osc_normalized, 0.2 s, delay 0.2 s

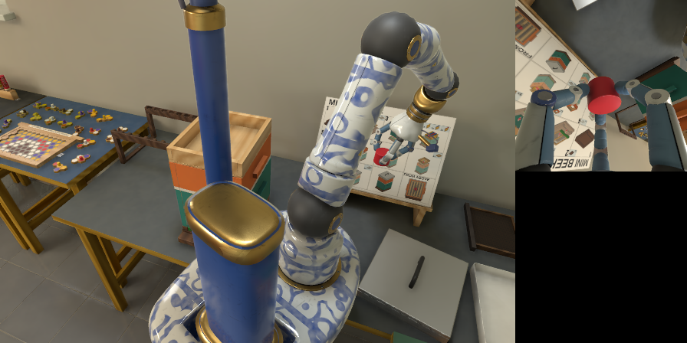R 476 28 315, -7 31 -95, -71 65 27, 43, tips 0 -27 145, 27 14 146, -27 14 146. Base. Camera -372 -241 884, 57 53 -62, 68 -73 0

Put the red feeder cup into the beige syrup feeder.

[-0.107, 0.262, 0.109, 0.008, 0.002, 0.093, 0.60, 0.000, 0.000, 0.000, 0.000, 0.000, 0.000, 0.000, 0.000, 0.000, 0.000, 0.000, 0.000]
